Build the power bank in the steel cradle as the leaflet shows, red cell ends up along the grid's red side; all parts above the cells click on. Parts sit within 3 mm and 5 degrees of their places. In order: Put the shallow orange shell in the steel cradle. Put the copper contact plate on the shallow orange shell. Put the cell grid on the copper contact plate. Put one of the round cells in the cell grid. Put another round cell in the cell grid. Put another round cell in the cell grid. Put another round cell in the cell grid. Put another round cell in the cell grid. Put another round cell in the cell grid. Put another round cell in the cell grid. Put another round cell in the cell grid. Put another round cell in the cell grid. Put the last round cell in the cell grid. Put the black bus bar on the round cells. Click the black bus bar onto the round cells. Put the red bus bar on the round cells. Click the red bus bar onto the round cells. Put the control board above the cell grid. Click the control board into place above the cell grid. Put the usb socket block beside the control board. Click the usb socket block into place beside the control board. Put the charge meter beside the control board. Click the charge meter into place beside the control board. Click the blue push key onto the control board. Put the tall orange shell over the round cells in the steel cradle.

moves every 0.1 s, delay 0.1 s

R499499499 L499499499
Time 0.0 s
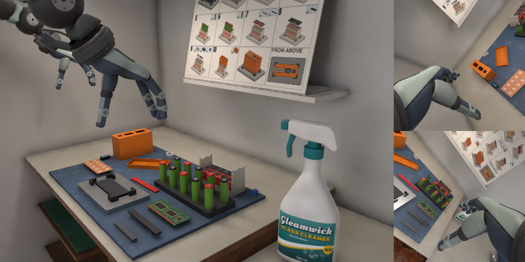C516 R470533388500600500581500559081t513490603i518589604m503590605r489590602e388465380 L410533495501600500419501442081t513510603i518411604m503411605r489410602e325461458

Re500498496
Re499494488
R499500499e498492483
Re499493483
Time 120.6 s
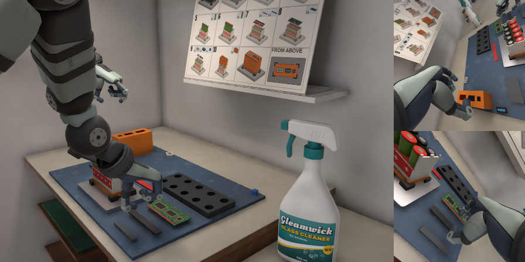C516 R470583400500600501578499563012t514521590i515555591m505536562r492534555e461482342 L435547493501600500401501517031t512491591i513430592m505463562r492466555e346482470

R500502499500501500500i500502500m500500501r500500501
R499499499i500501501
hold
R499500499
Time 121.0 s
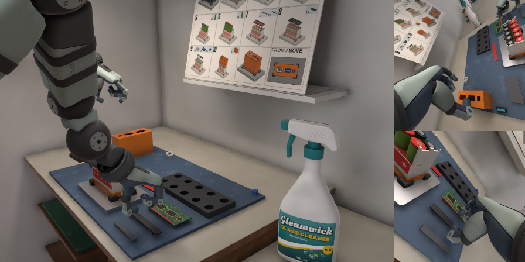C516 R470584400500600501578499562013t514521590i514557592m505537563r492534556e461482342 L435547493501600500401501517031t512491591i513430592m505463562r492466555e346482470

R500504499
R500509499
R500512500e507511507
R499512500e507512507
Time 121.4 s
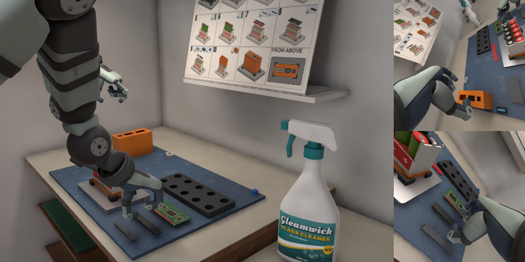C516 R470588400500600501578499562013t514521590i514557592m505537563r492534556e463485344 L435547493501600500401501517031t512491591i513430592m505463562r492466555e346482470

R499511499
R499509498t500501500i500498500
R500505499t500505500i500495500
R500503499
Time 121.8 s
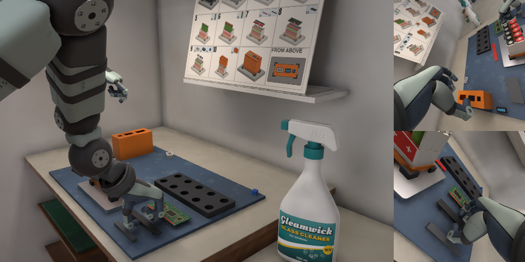C516 R470592400500600501578499562011t514522590i514556592m505537563r492534556e465488346 L435547493501600500401501517031t512491591i513430592m505463562r492466555e346482470

Ri501495500
Ri501495500
Rt501502500i501495500
Ri500495500
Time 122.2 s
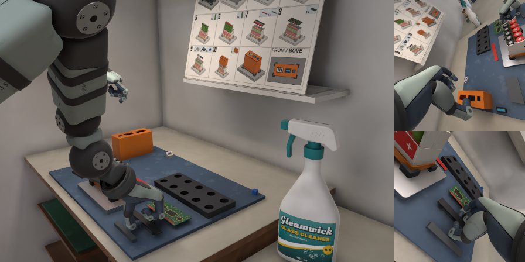C516 R470592400500600501578499562005t514526590i515550592m505536563r492534556e465488346 L435547493501600500401501517031t512491591i513430592m505463562r492466555e346482470

Rt500499499i500498498m500500499
Rt500502498i500497497m500500498r500500498
Rt500503498i501497497m500500497
R499500499t501505499i501496499r500500497
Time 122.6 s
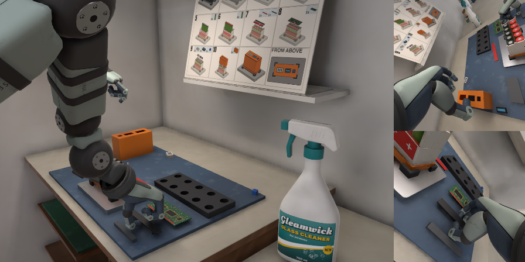C516 R470592400500600501578499562004t514526590i515549591m505537561r492534554e465488346 L435547493501600500401501517031t512491591i513430592m505463562r492466555e346482470

Rt500504499m500500497
Rr500500498
Rt500505499i500496499m500500497r500500498
R500499498r500500498
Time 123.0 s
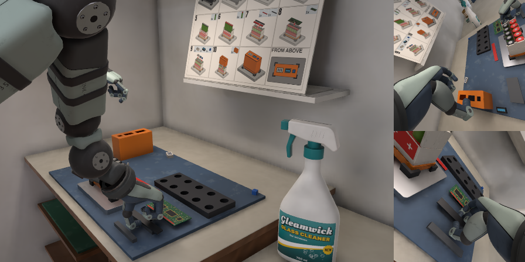C516 R470592400500600501578499562003t514526590i516548592m505537558r492534552e465488347 L435547493501600500401501517031t512491591i513430592m505463562r492466555e346482470

R500496498t501505498m500500497r500500498
R500492499i501495498r500500498
R499488499499500500500
R499485499499500501500m500501498r500501498
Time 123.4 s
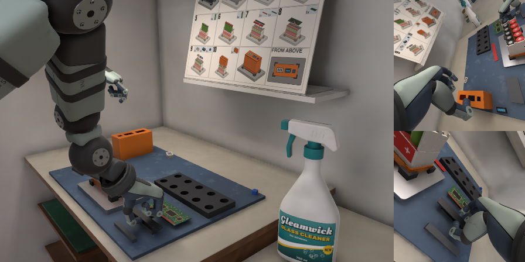C516 R470589400500600500578500562003t515527590i515548592m505537555r492534550e463486345 L435547493501600500401501517031t512491591i513430592m505463562r492466555e346482470

R499478500499500502500
R498471501498500502500
R495464506497500503500
R490460515497500504500r500501499
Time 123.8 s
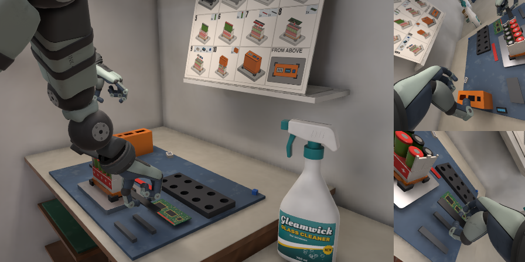C516 R469577402496600498578504562003t515527590i515548592m505538553r492535548e458478340 L435547493501600500401501517031t512491591i513430592m505463562r492466555e346482470

R483466526497500504500
R477476534497500504500
R475484538496500504500e483498532
R474490540496500504500
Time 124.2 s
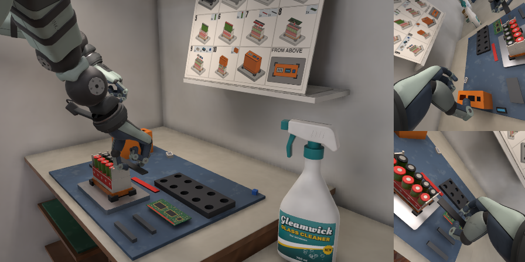C516 R462566414491599493578511562003t515527590i515548592m505538553r492536547e451473345 L435547493501600501401501517031t512491591i513430592m505463562r492466555e346482470

R473494540497500504500
R474496538498500504500
R478501532498500503500
R483507525498500503500
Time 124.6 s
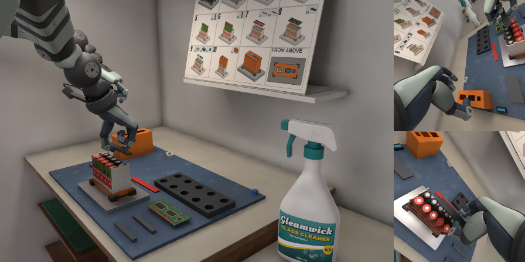C516 R451564432485598488577519561003t515527590i515548592m505538553r492536547e443475361 L435547493501600500401501517031t512491591i513430592m505463562r492466555e346482470

R490511515
R496512506500500501500
R499507500
R500502498
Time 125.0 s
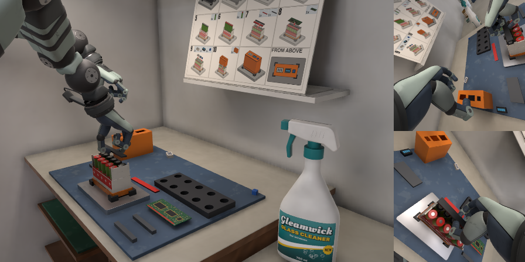C516 R447569439482597486576523561003t515527590i515548592m505538553r492536547e440479369 L435547493501600500401501517031t512491591i513430592m505463562r492466555e346482470

hold
hold
R500502498498501501500t500503500i500497499
R500504497496502501500
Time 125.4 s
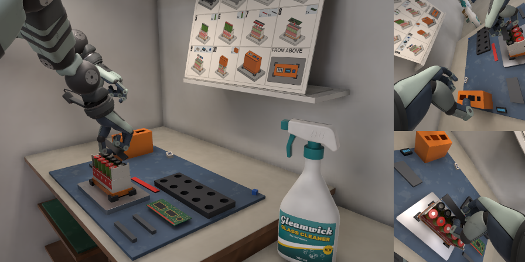C516 R447569438482597486576523560000t515530588i516544590m505538553r492536547e440480370 L435547493501600500401501517031t512491591i513430592m505463562r492466555e346482470

R500504497
R499504498t500502500i500498500
Rt500499500i500502500m500500502r500500502
R500500498t500494501i499508501m500500504r500499504
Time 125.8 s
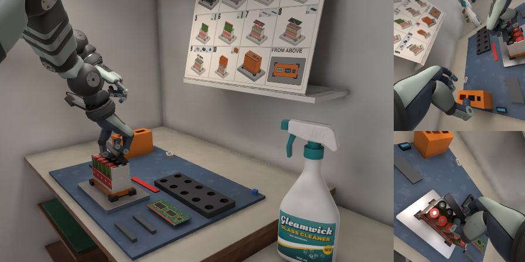C516 R447571438481597484577525559000t515532589i516542590m505537554r492536548e440481371 L435547493501600500401501517031t512491591i513430592m505463562r492466555e346482470

Rt499491502i498513501m500499507r500500506
Rt499492501i498513501m500500504r500499505
Ri498511502m500500503r500499504
Rt500498500i498509502m500500503r500499503
